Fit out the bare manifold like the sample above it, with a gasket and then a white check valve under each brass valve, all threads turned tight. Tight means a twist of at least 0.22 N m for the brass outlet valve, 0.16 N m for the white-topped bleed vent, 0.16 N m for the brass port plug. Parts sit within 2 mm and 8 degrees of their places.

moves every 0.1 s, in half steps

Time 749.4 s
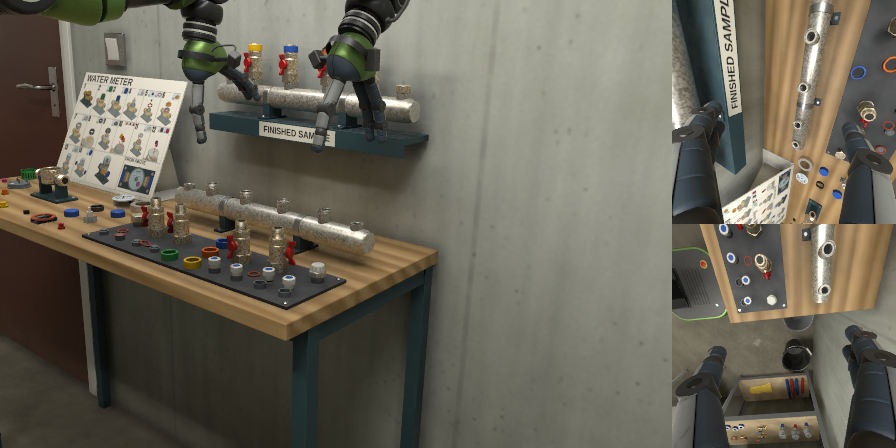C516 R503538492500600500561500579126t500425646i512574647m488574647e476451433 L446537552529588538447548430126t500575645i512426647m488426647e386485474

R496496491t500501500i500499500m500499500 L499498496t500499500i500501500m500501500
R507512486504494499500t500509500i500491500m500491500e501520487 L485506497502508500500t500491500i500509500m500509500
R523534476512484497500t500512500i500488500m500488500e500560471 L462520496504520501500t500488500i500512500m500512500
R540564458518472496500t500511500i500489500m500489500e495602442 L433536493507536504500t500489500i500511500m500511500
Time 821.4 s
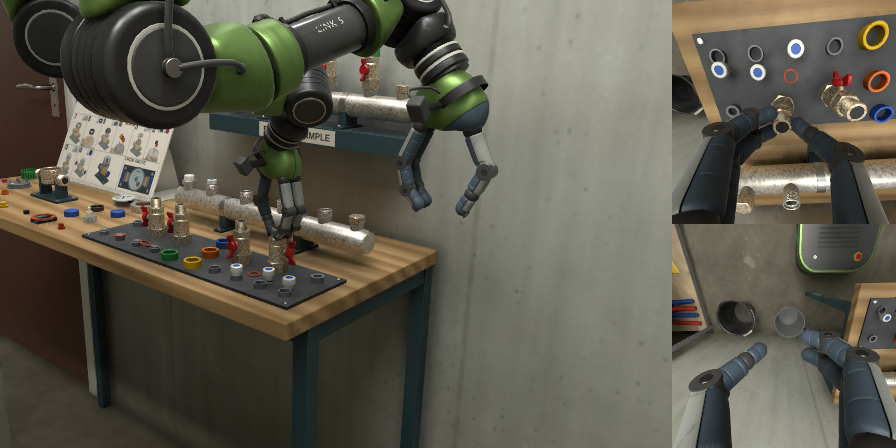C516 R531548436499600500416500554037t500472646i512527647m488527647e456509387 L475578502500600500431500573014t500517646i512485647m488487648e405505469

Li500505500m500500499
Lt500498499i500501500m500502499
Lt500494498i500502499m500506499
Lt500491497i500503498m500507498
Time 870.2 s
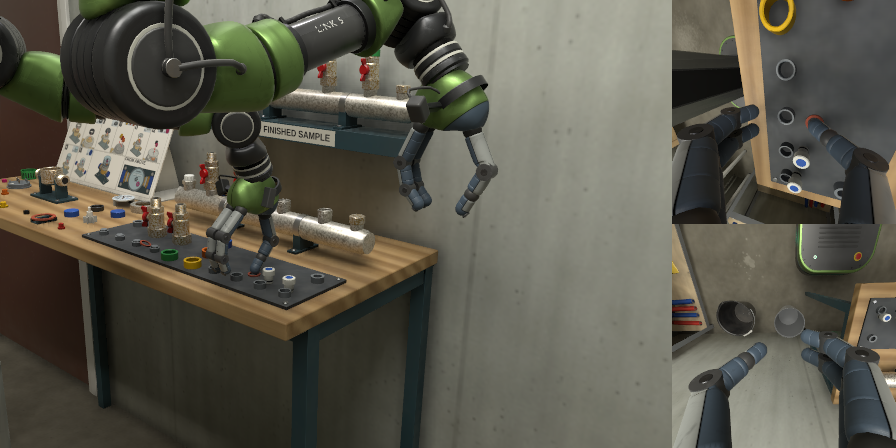C516 R531548436500600500416500554037t500472646i512527647m488527647e456509387 L461590490482596479565528571053t500535645i512465646m488465646e380509463

L504502507
L507502513500500502500t500501501
L512502518t500502501
L512500518t500503501
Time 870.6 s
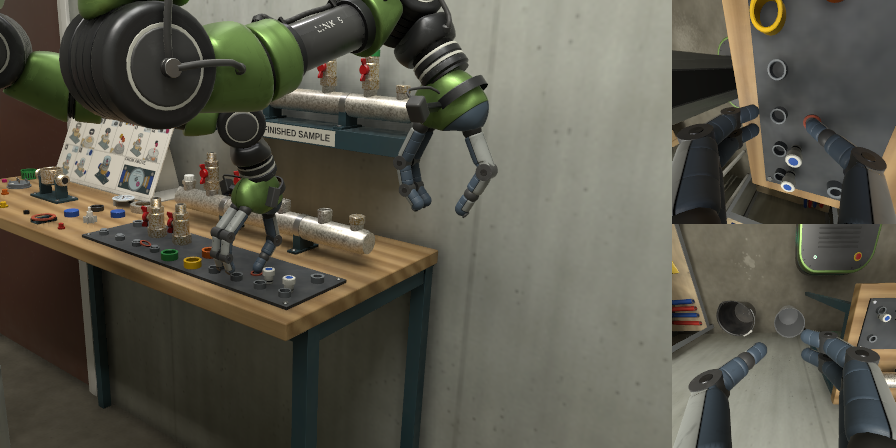C516 R531548436500600500416500554037t500472646i512527647m488527647e456509387 L463591492481596480565528571051t500533645i512465646m488465646e382509464

Lt500504501
L501496504502500500500t500505501
L498482498507500494500t500506501
L498468500513500487500t500506501
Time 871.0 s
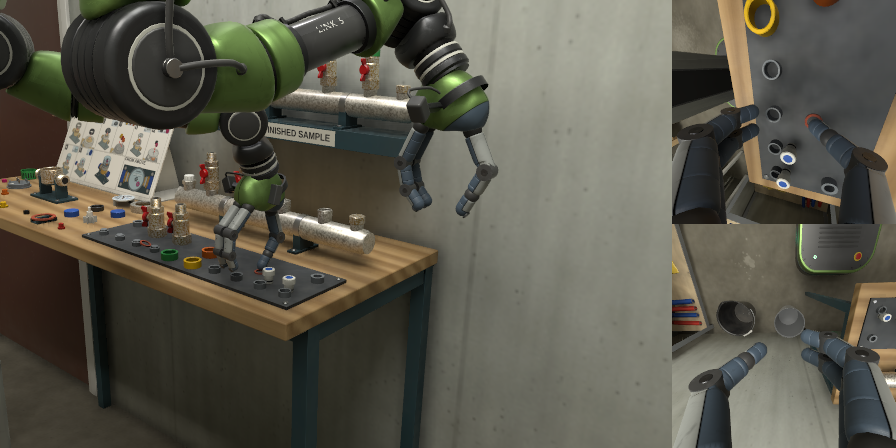C516 R531548437499600500416500554037t500472646i512527647m488527647e456509387 L463589493483597482565525571055t500537646i512465646m488465646e383509464

L508458508522500479500t500501500
L517458519529500473500t500499499
L522466524527500475500t500498499
L521478522520500481500
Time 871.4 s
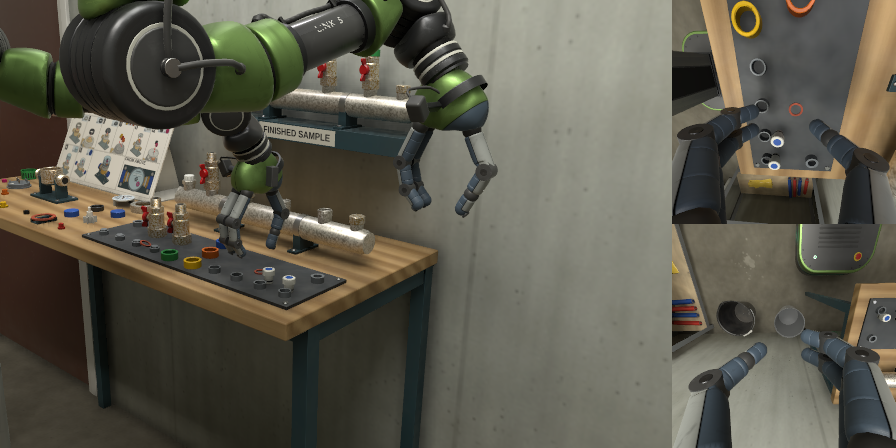C516 R531548436500600500416500554037t500472646i512527647m488527647e456509387 L467583496497600497568505574055t500537645i512465646m488465646e376509462

L514488515t500499500
hold
L500498502
hold
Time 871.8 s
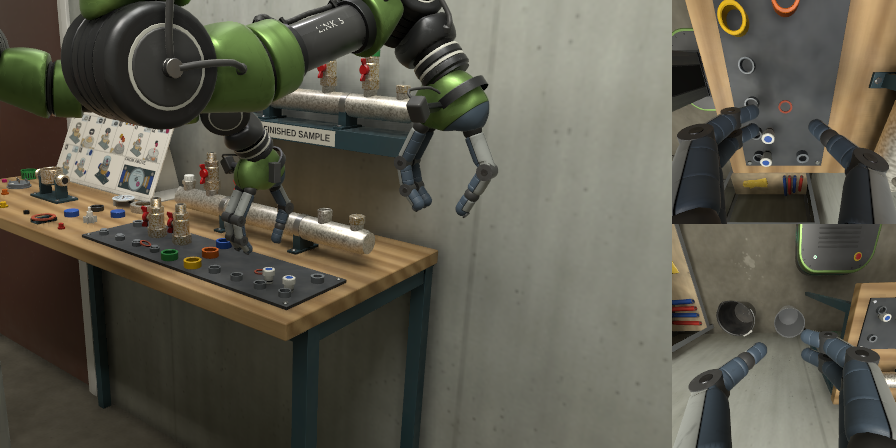C516 R531548437499600500416500554037t500472646i512527647m488527647e456509387 L468582498500600500568501574054t500536645i512465646m488465646e375509461

hold
L498502498t500496500i500504500m500504500
L498506500t500488500i500512500m500512500
L498508500t500488500
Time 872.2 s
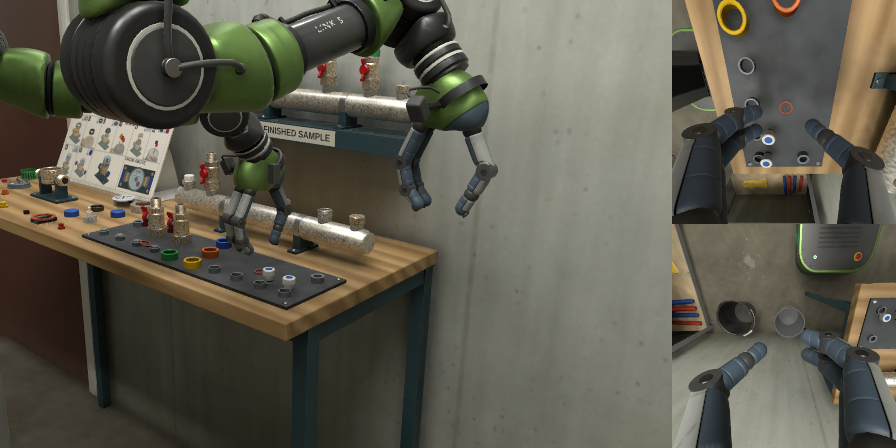C516 R531548436500600500416500554037t500472646i512527647m488527647e456509387 L468583498500600500568501574041t500530645i512471646m488471646e375509461

L500508500t500488500i500512500m500512500
L500508498t500489500i500511500m500511500
L500508498t500493498i500505499m500505499
L498508498t500498500i500502500m500502500
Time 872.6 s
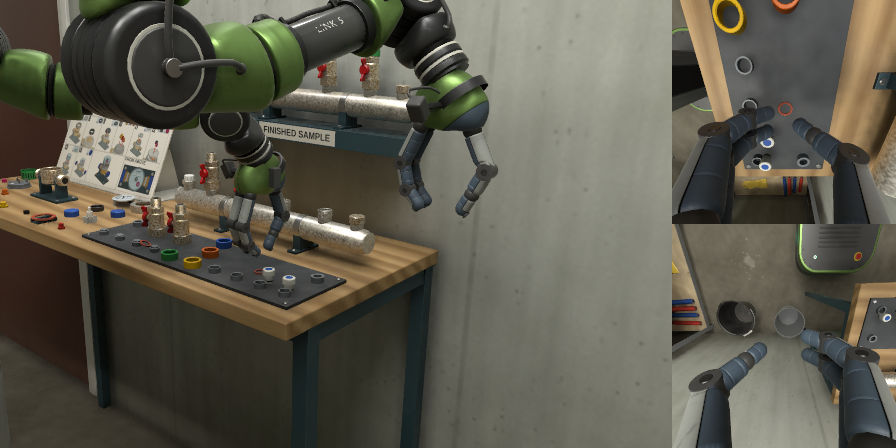C516 R531548436499600500416500554037t500472646i512527647m488527647e456509387 L468584498500600500568501574019t500518645i512482646m488482646e375509462

L498508498t500496499i500503499m500503499
L498508500502498500500t500486495i500511497m500511497
L498510500502496500500t500499500i500501500m500501500
L498520500502494500500t500492497i500507498m500507498
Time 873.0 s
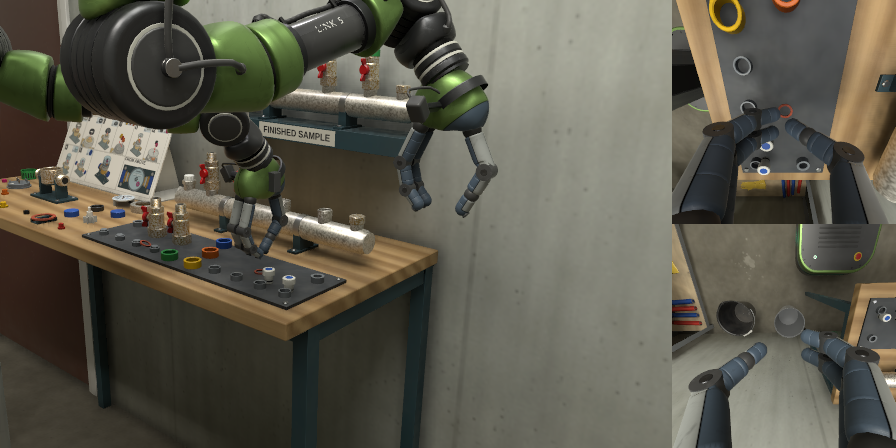C516 R531548436500600500416500554037t500472646i512527647m488527647e456509387 L468586498500600500566500575007t500511643i512487645m488487645e376509462

L498532500t500507503i500497502m500497502
L498538498
L500536500
L500524498
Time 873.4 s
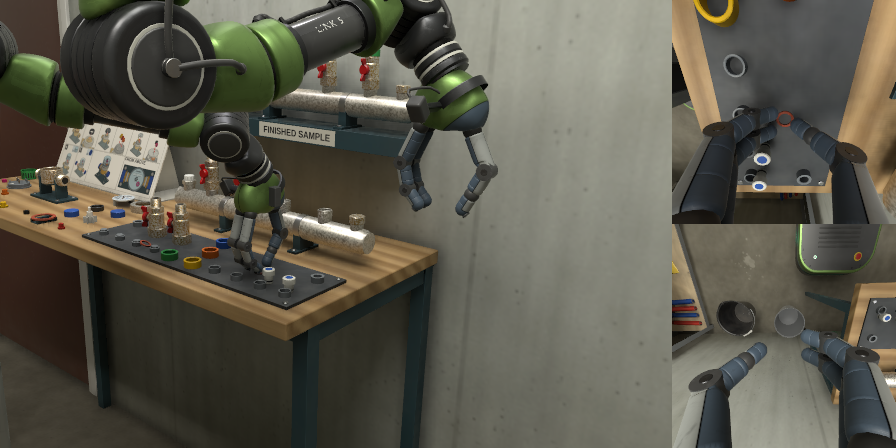C516 R531548436500600500416500554037t500472646i512527647m488527647e456509387 L468592498500600500565500576014t500516645i512485646m488485646e378509462

hold
L498502498500500498500
hold
hold
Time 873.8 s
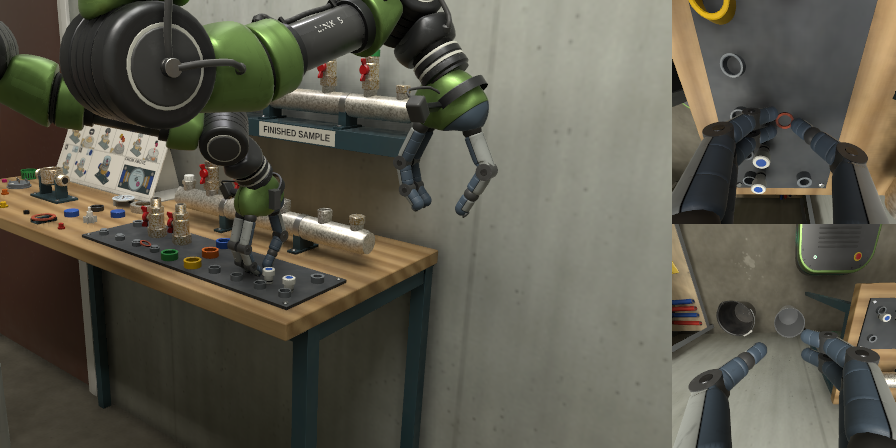C516 R531548436500600500416500554037t500472646i512527647m488527647e456509387 L468593498500600500565500576014t500516645i512485646m488485646e378509462

Lt500500501m500499501
Lt500496500i500504500m500504500
hold
Lt500495500i500505500m500505500
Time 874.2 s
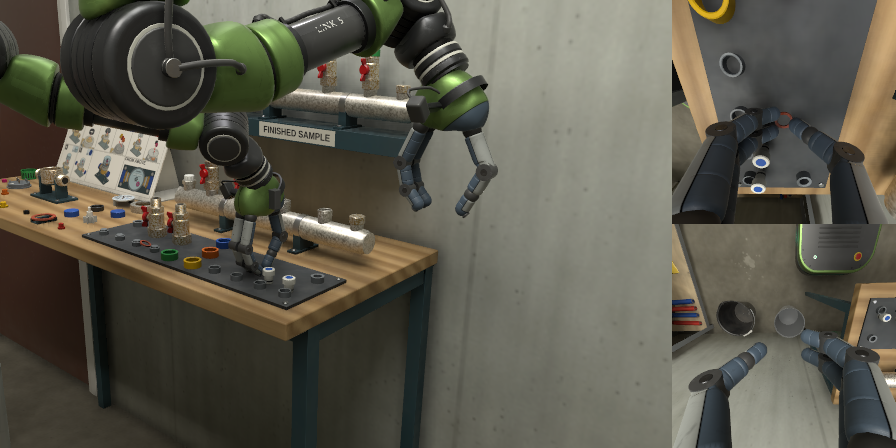C516 R531548436499600500416500554037t500472646i512527647m488527647e456509387 L468593498500600500565500576009t500514645i512487646m488487646e378509462

Lt500496500i500504500m500505500
Lt500496500i500504500m500504500
Lt500496500i500505500m500505500
Lt500496500i500499500m500505500
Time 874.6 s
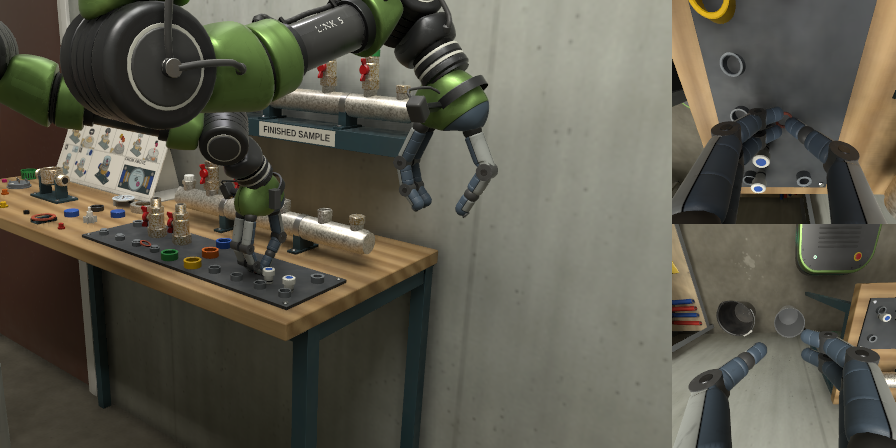C516 R531548436500600500416500554037t500472646i512527647m488527647e456509387 L468593498501600500565499576002t500510645i512491647m488491647e378509462

L498502500t500499499i500501499m500501499
Lt500496498i500504498m500504498
hold
hold
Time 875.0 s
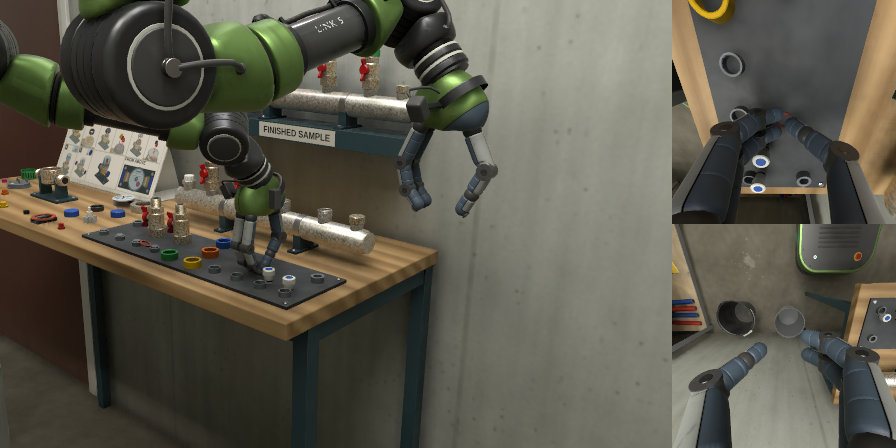C516 R531548436500600500416500554037t500472646i512527647m488527647e456509387 L468593498500600500565500576002t500510645i512490646m488491647e378509462

hold
hold
hold
hold
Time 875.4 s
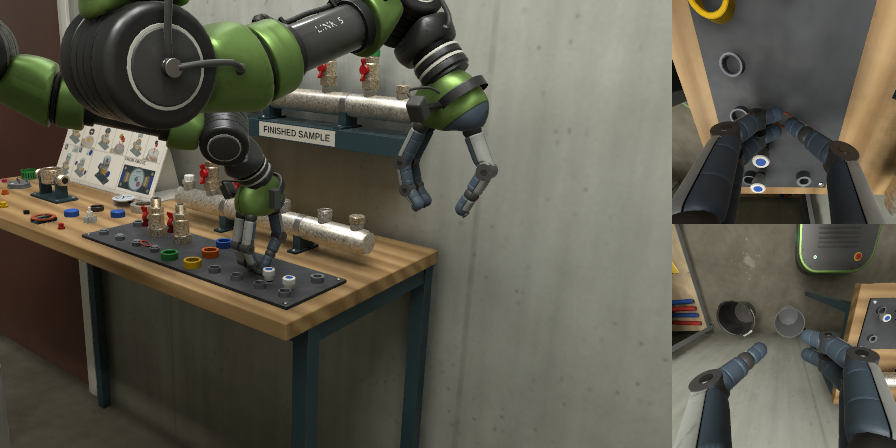C516 R531548436500600500416500554037t500472646i512527647m488527647e456509387 L468593498500600500565500576002t500510645i512490647m488491647e378509462

hold
hold
hold
L497490505
